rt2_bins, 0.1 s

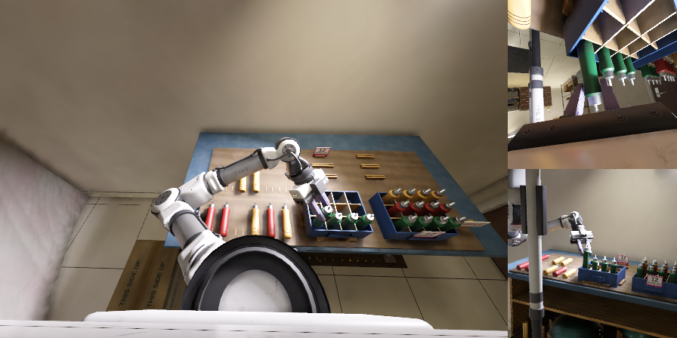R 469 -207 951, -55 -54 -64, 70 -71 0, 30. Base. Camera 245 1 1451, 61 1 -79, 2 -100 0

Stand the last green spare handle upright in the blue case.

0 128 128 119 128 128 128 214 128 128 128
